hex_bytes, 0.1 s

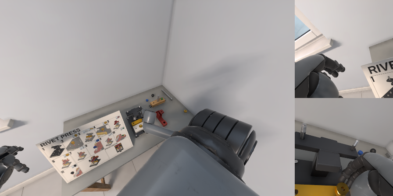R -38 703 437, -18 98 1, -2 -1 100, 25, tips 15 27 124, 26 69 125, 6 67 124, -13 40 61. L -545 490 96, 1 100 1, 82 0 -58, 96, tips 17 13 122, 29 -106 123, 6 -107 125, -18 -107 121. Base. Head -44 47. Camera 1547, 0 73 69, 100 0 0

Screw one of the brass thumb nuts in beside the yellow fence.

800800800800800800EEC80E87F7DA7F37C27F38007C77E88017FD7DD800800800800800800000800800800800800800800800800800800800800800800800800
